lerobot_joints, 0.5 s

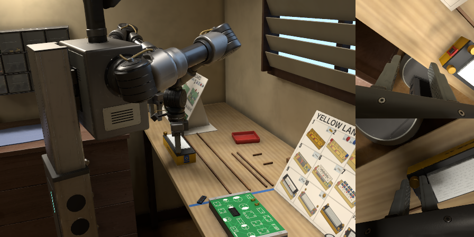R joints 102 -12 -120 121 -56 -6 -118, 321 2 840, 0 0 -100, 41 91 0, 17. L joints 102 47 -118 137 -71 -8 8, 369 303 881, 0 0 -100, 21 -98 0, 47. Torso joints 715. Base. Camera -287 -1177 1415, 44 84 -32, 88 -48 -6
{"right_j1.pos": 101.6, "right_j2.pos": -11.9, "right_j3.pos": -120.4, "right_j4.pos": 120.7, "right_j5.pos": -55.9, "right_j6.pos": -6.0, "right_j7.pos": -117.8, "right_grip.pos": 15, "left_j1.pos": 102.4, "left_j2.pos": 47.4, "left_j3.pos": -118.0, "left_j4.pos": 136.6, "left_j5.pos": -71.0, "left_j6.pos": -7.6, "left_j7.pos": 7.9, "left_grip.pos": 43, "t1.pos": 714.9, "forward.pos": 0.0, "left.pos": 0.0, "turn_left.pos": 0.0}

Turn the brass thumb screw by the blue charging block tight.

{"right_j1.pos": 99.7, "right_j2.pos": -10.4, "right_j3.pos": -117.4, "right_j4.pos": 120.9, "right_j5.pos": -59.8, "right_j6.pos": -6.2, "right_j7.pos": -56.7, "right_grip.pos": 0, "left_j1.pos": 103.1, "left_j2.pos": 47.5, "left_j3.pos": -117.8, "left_j4.pos": 136.9, "left_j5.pos": -71.2, "left_j6.pos": -6.9, "left_j7.pos": 8.1, "left_grip.pos": 43, "t1.pos": 710.7, "forward.pos": 0.0, "left.pos": 0.0, "turn_left.pos": 0.0}
